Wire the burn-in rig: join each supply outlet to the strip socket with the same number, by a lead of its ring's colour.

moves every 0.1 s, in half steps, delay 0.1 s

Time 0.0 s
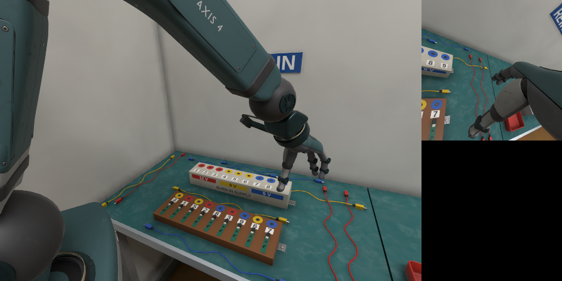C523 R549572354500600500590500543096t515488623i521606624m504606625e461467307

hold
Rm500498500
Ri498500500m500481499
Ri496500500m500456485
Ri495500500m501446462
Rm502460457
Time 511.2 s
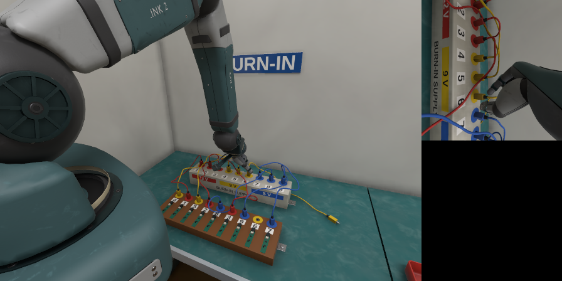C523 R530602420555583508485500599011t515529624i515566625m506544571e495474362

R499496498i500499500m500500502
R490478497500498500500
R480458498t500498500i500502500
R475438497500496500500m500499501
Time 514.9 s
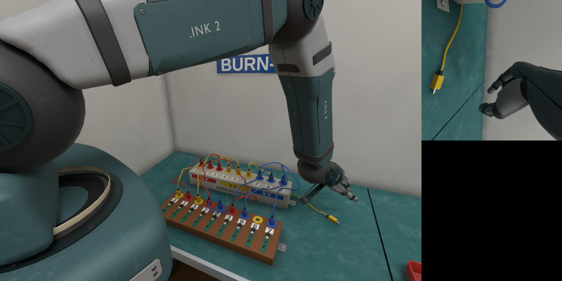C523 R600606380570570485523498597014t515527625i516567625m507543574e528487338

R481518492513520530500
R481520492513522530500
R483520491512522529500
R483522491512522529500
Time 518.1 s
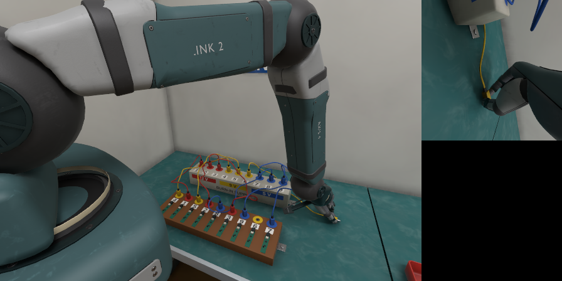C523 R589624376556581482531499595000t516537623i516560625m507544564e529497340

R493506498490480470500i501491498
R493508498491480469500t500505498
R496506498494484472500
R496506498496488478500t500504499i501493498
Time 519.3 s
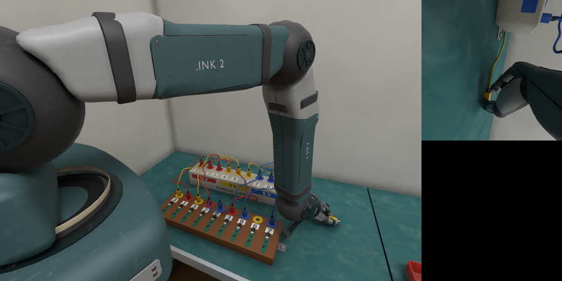C523 R588625376578561488515500599005t515534623i515563625m507545563e528503341

R485500504500498500500t500501501i500497500m499499512
hold
Rt500502501i500496500
Rt500499500i500501500
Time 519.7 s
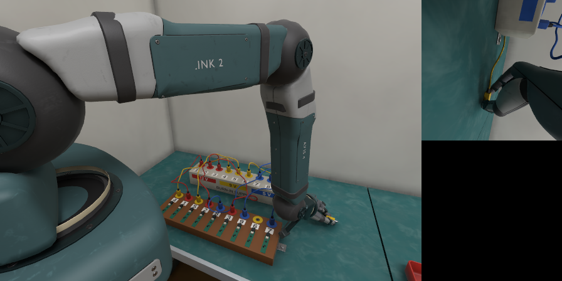C523 R586625376578561489514500599004t515534624i515562625m506543574e528503342

Rt501504499i501496499m500500499
Rt501509497i501491497m500500497
Rt502512496i502487496
Rt501509497i501491497m500500497
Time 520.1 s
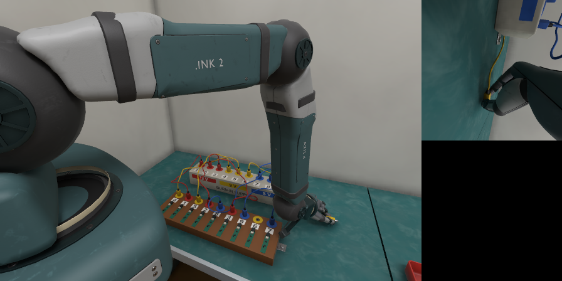C523 R586625376578561489514500599001t515536624i516560625m506543572e528503342

R500498500501502504500t501504499i501496499m500500497
R500492500503506510500t500503499i500497499m500500497
R503484500506510518500m500500497
R506480501508514524500m500500497
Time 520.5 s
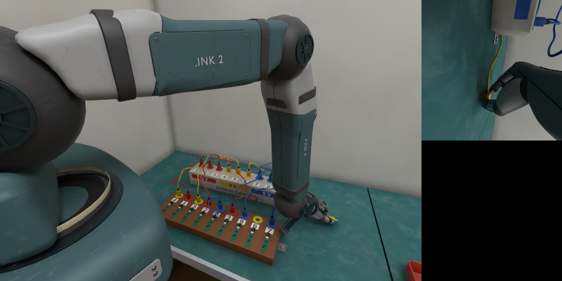C523 R586623376573567487518499598001t515535624i516560625m506544568e528500342

R506476501508516527500t501504499m500500497
R506476501506518528500
R504476502506518528500
R504476502506520528500
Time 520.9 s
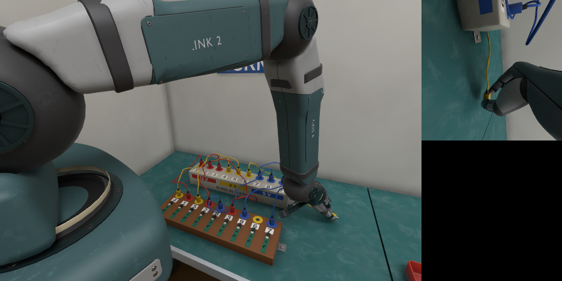C523 R587619376557581483531498595002t515535624i516560625m506544566e527491340

R504480502506518524500
R503484500503514518500
R502490499503508510500
hold
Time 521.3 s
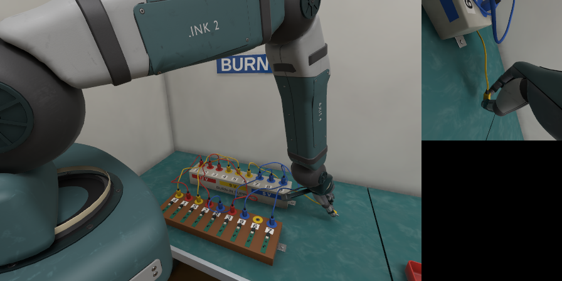C523 R587616376543588481540500592002t515535624i516560625m506544566e527487339

hold
hold
R509490518503500500500t501508498i501494499m500501499
R521478537507502502500i501493498m500501498
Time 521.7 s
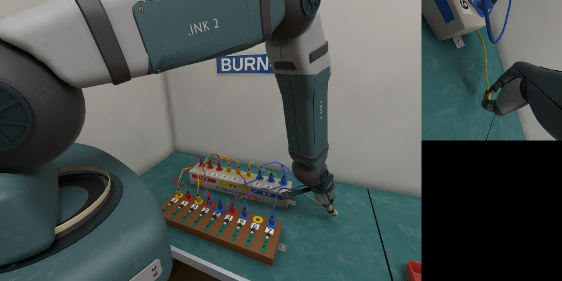C523 R587615377543588481541499591001t515536624i516560625m506544565e527486339

R534464560510504503500t501508498
R542456577514506505500t501508498i501492498
R543448585514508505500t501509497i501493498m500500499
R540446588515508506500
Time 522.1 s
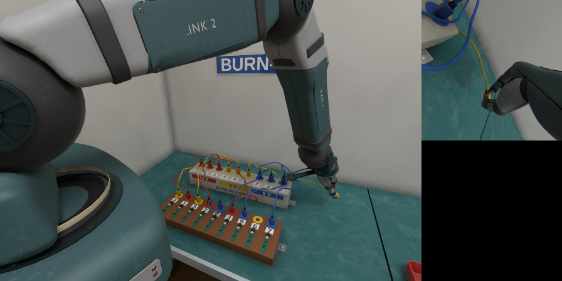C523 R596606392539591487545493589001t515536624i516559625m506545564e525486342

R529442589516506505500
R515438587516506505500
R491434586518506507500
R468432580519504508500
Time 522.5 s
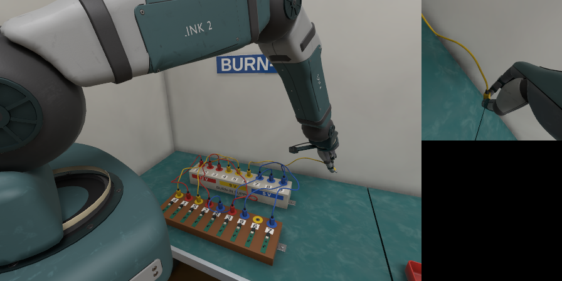C523 R599594411535594496550485586001t515536624i516559625m506545563e521485346

R446434570518502507500
R431438558518502507500
R421440551516500508500
R416442548515498509500
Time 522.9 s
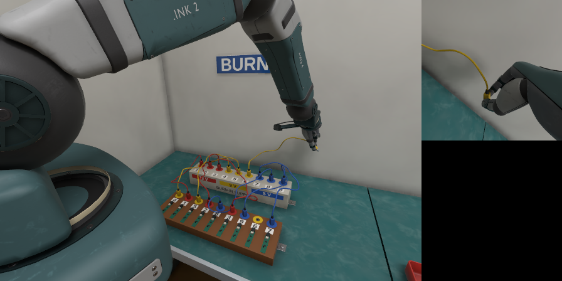C523 R585580424530595508552477583001t515536624i516559625m506545563e514475349

R416444548515498509500t502510497i501491497
R416442545515498509500
R418438541513498510500t502509498i501492498
R421430536514500512500
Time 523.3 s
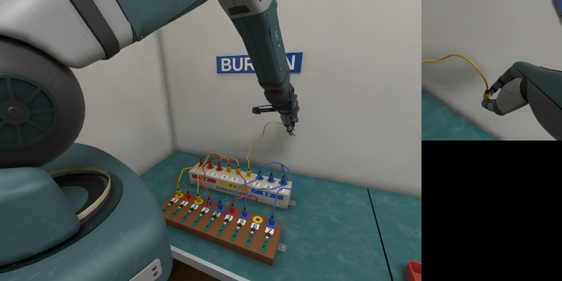C523 R568568434524596518552472581001t515536624i516559625m506545563e504463350

R427422526514502512500t502509497
R432414517514502512500t502510497i502491497
R441406505514504512500
R448402498515506513500t502512496i502489496
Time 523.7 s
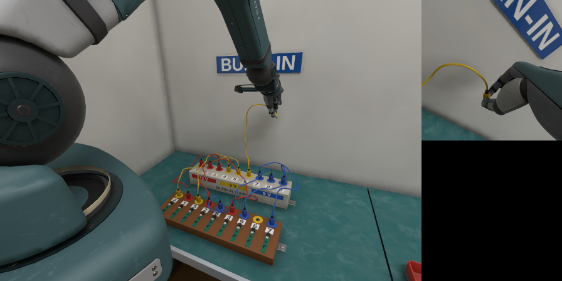C523 R553550438516595528556468576000t515536624i516559625m506545563e494450345

R456400486515508513500t502510497i501491497
R459404473514510515500t502513495i501490496
R458420452517514515500t502515495i501488496
R457444432519516518500t503517494i502485495
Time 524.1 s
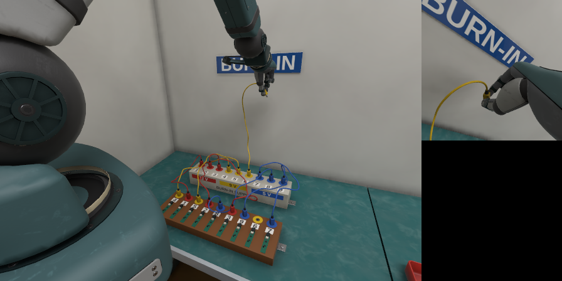C523 R544530432509592538565465567000t515537624i516559625m506545563e485437333

R464488414519520518500t503518493i503483494
R472530405518520517500t504520492i504481492
R481560406517520515500
R486570410515520513500t503521492i502480492
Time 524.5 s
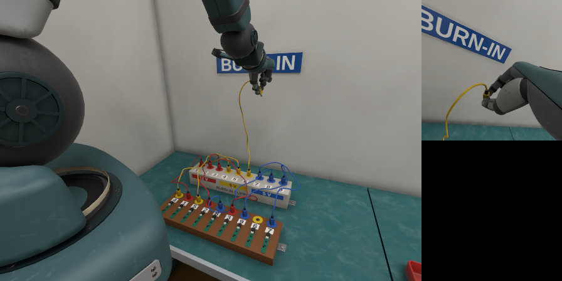C523 R537533414505587550578465552000t515537624i519558625m506545563e481431324

R488574413514518512500t504521492
R488574413513518510500
R487576411514520512500
R488574413513520513500
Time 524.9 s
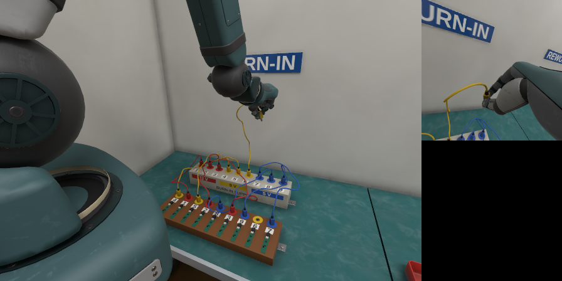C523 R534548396506581558587468537000t514537624i516558625m506545563e487435327

R489568420508518514500t506522491
R490560429502518516500
R493550442493516523500t506519493i503484494
R496546452485514527500t504512496i501490497m500501499
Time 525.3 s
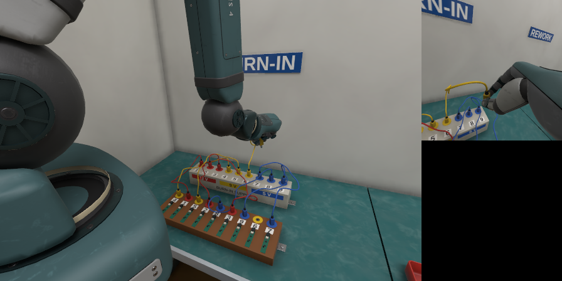C523 R532561381503581559595479524000t515537624i516558625m506545563e494440330

R496560455489512521500t504514495i502488496
R494576456499512511500t503517494i503486495
R497566470512508496500t501510497i501492497
R498544484519504482500
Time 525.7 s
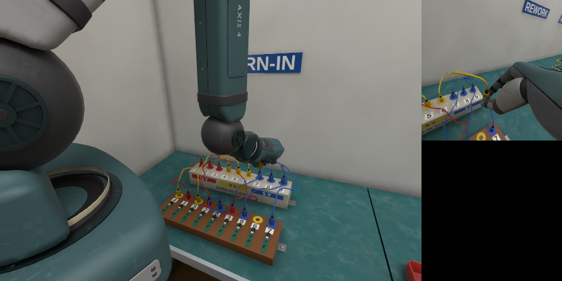C523 R531575373501581558598487516000t517537624i516559625m506546562e504449335

R495538491521502478500t501511497i501490497
R498548494517502482500t502513495i502488496m500500501
R500574497510500490500t502515494i502486495
R500596500t502513495i502488496
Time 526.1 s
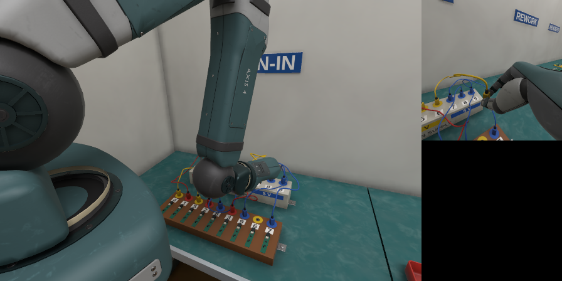C523 R531585372511573567595473513000t517537624i516559625m506546563e515471345

R499604498t501509497i501491497
R499598498t501510497i502490497
R499578498t501513496i502488496
R500554500t501515495i502486495
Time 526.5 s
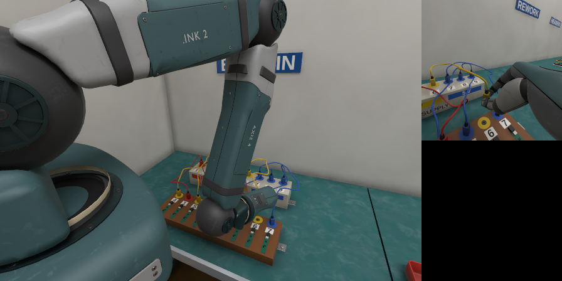C523 R530605372511573568595473513000t516537624i516559625m506546563e520494350

R502528499t501513496i502488496
R502510499t501509497i501491497
hold
hold
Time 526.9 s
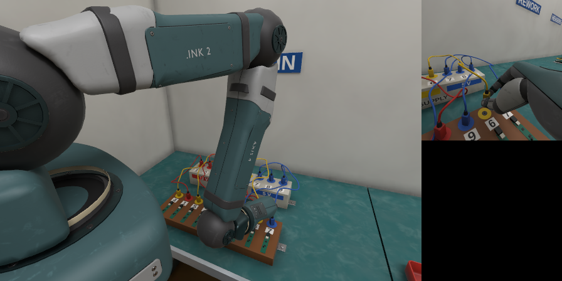C523 R530609372511573568595473513001t516537624i516559625m506546563e520498350

hold
hold
R500498500
hold
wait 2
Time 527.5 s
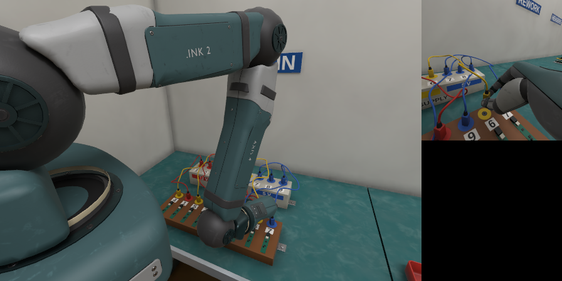C523 R530609372511573568595473513001t516537624i516559625m506546563e520497350

R500510500502502506500
R498518501504504512500
R498522501503504510500
R498520501
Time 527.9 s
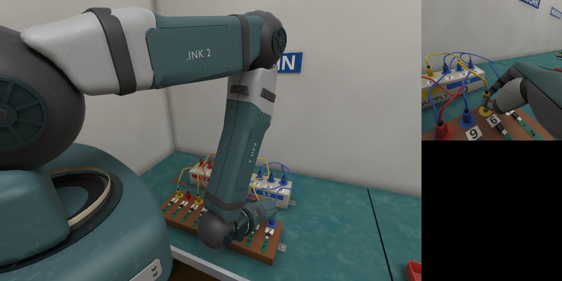C523 R530612372509572569597478511001t516537624i516559625m506546563e520499351

R499518498
R499514498
R500510500
R500510500
